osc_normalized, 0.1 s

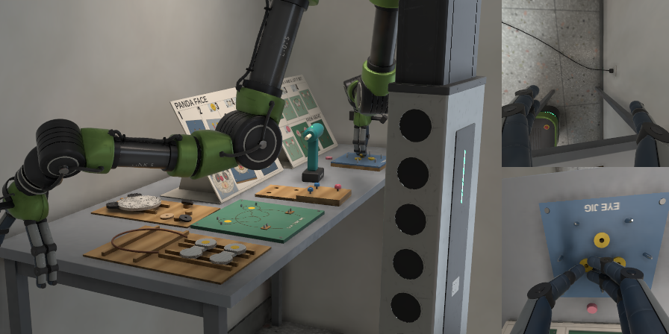R 369 -713 41, 1 -6 -100, -15 99 -6, 2, tips 0 -9 146, 12 11 147, -12 9 147. L 391 646 67, 12 12 -99, 99 -1 12, 126, tips 0 75 145, 12 -74 147, -12 -74 147. Base. Camera -563 1332 495, 55 -81 -23, -83 -56 0

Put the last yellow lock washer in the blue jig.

[-0.005, 0.001, -0.004, 0.000, 0.000, 0.000, 1.00, 0.000, 0.000, 0.000, 0.000, 0.000, 0.000, 0.000, 0.000, 0.000, 0.000, 0.000, 0.000, 0.000, 0.000, 0.000, -1.00, 0.000, 0.000, 0.000, 0.000, 0.000, 0.000, 0.000, 0.000, 0.000, 0.000, 0.000, 0.000]
